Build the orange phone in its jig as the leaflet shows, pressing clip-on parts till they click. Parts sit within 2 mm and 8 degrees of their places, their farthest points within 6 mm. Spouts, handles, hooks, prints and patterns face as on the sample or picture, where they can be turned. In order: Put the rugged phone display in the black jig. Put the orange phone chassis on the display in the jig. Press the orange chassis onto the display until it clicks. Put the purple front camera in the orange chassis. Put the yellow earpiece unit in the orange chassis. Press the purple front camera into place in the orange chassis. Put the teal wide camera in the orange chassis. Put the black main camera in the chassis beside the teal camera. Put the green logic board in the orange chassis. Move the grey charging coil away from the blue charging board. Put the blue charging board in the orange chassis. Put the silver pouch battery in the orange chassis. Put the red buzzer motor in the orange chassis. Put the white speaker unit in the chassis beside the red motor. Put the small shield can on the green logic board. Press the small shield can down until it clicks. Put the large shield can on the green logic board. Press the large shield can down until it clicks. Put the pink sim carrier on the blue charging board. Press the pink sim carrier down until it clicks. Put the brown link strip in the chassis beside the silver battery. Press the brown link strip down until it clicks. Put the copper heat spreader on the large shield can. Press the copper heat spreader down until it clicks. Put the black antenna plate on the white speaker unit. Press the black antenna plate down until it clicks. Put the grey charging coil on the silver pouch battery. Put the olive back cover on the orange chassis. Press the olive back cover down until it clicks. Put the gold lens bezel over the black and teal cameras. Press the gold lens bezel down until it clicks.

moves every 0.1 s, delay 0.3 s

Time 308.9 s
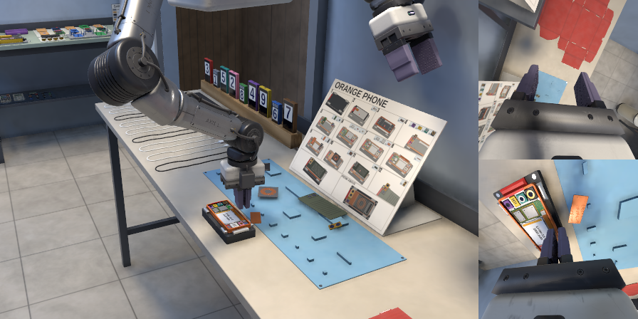C524 R506650519500600500599500517014e451560480 L578554459536583457423501437063e599522551

hold
hold
hold
hold
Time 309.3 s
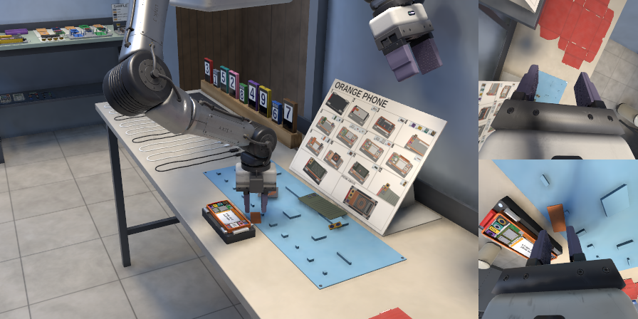C524 R512653521500600500600500498029e453564483 L577554459536583457423501437063e599522551

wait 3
R500502500
R500504499500499500500
R500506500
R500506500500498501500
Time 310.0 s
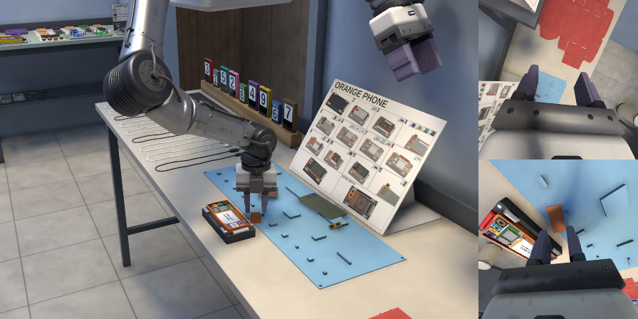C524 R511654521500600500600500498029e453564483 L577554459536583457423501437063e599522551

R500505500
R501503500
R500504500
R500506500
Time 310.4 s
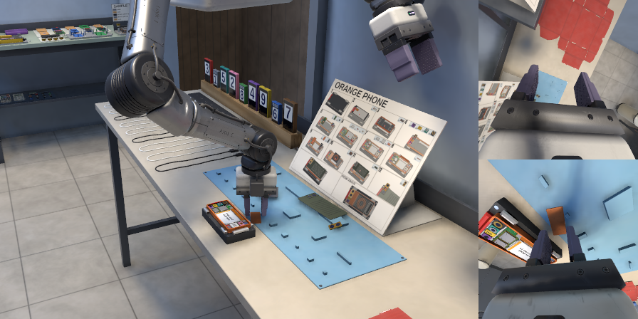C524 R511656521499600500600501500029e454565483 L578554459536583457423501437063e599522551

R500509500
R500511500
R500509500
R500506500
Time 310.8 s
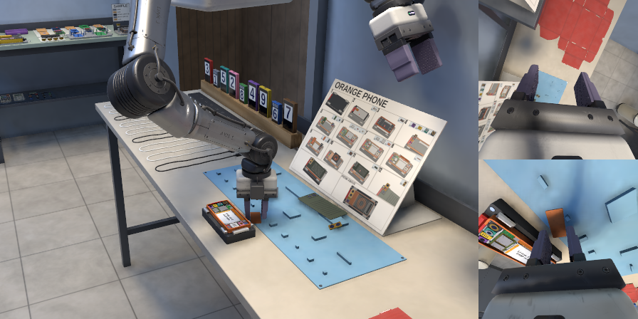C524 R511659521499600500600501501029e455566484 L577554459536583457423501437063e599522551

hold
R500501500
R500500500500500500494
hold
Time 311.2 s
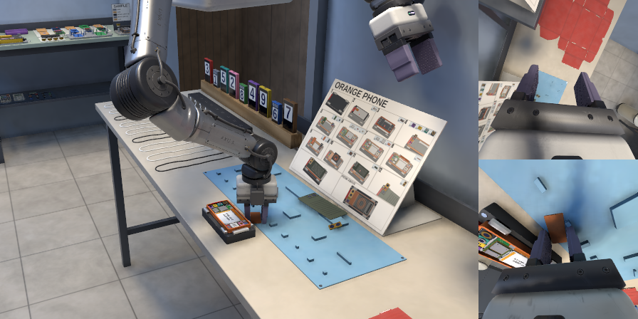C524 R512661521500600500600500501029e456567485 L577554459536583457423501437063e599522551

hold
hold
hold
hold
R500498500500500500497
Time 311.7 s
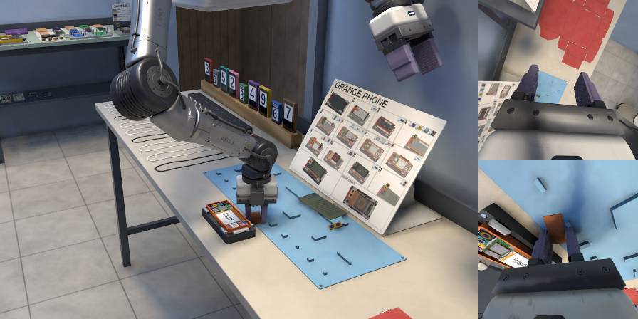C524 R512661521500600500600500501025e456567485 L577554459536583457423501437063e599522551

R500495500
R500489499
R500484500
R498482500500503500500
R495481500500507500500
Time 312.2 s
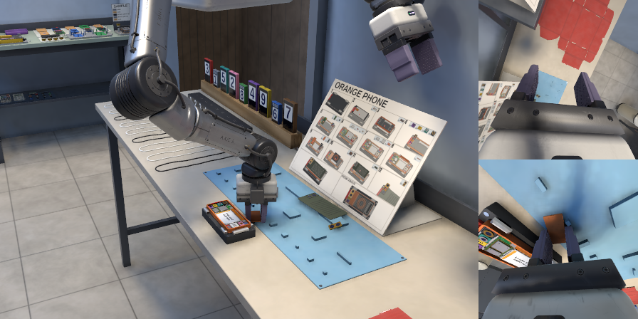C524 R511659521499600500600501501025e455566485 L578554459536583457423501437063e599522551

R489483501500515500500
R482486501500523500500
R478492502500529500500
R476496502500532500500e471499506
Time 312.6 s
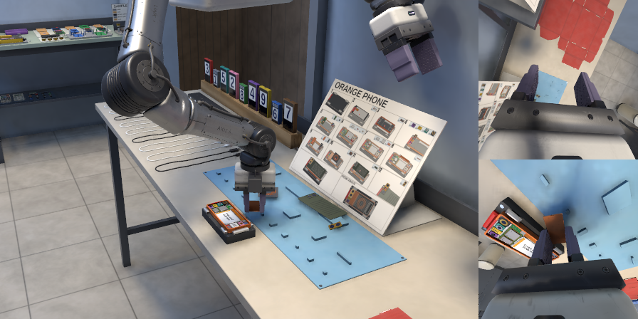C524 R508651521500600500599500484025e450564483 L578554459536583457423501437063e599522551

R475499502500534500500e471499507
R475500501500534500500
R476501502500533500500
R477500502500530500500
